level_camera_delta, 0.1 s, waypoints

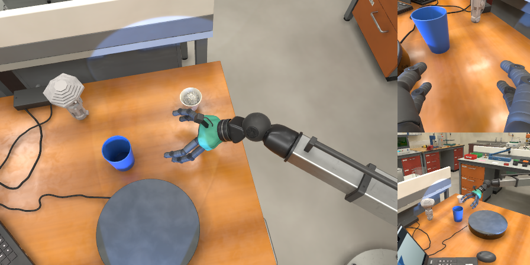R -71 885 395, -86 50 13, 14 -1 99, 115, tips 19 -65 147, 18 65 147, -18 65 147, -18 -64 146. Camera 946, -1 91 42, 100 1 0

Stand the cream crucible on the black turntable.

R580510540497539493499t500500500i500500499m500500500r500500500
